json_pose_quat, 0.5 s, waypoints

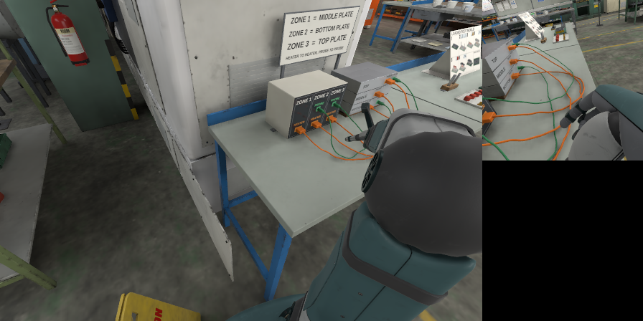R 476 -374 151, 77 2 -64, -8 -99 -12, 38, tips 15 10 124, 15 83 125, 6 43 75. Base. Head -15 42. Camera 21 151 575, 72 -19 -67, -26 -97 0
{"arm": {"position": [0.476, -0.374, 0.151], "rotation": [0.039, -0.904, 0.061, -0.422], "gripper": 0.038, "thumb": [0.015, 0.010, 0.124], "index": [0.015, 0.083, 0.125], "middle": [0.006, 0.043, 0.075]}, "base": [0.000, 0.000, 0.000], "head": [-0.263, 0.733]}

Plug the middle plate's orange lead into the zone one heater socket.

{"arm": {"position": [0.350, -0.376, 0.197], "rotation": [0.021, -0.902, 0.157, -0.401]}, "head": [-0.262, 0.730]}
